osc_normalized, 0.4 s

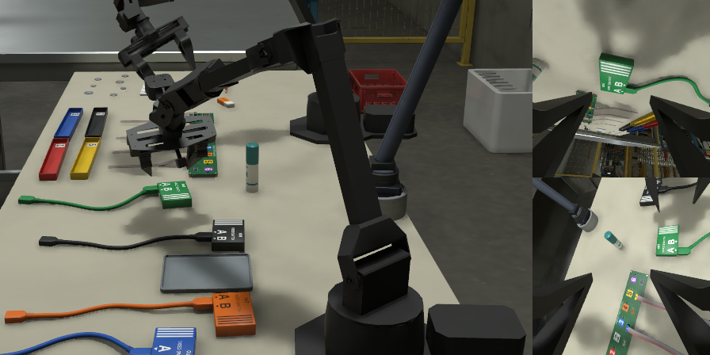R 389 -178 199, -57 35 -74, 80 43 -42, 66. L 386 18 89, 16 -58 -80, 93 36 -8, 66. Camera 191 1397 618, 1 -93 -37, -100 -2 1

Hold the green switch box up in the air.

[0.029, -0.037, -0.018, -0.015, 0.145, -0.176, -1.00, 0.011, -0.037, -0.131, -0.075, -0.067, -0.110, -1.00]
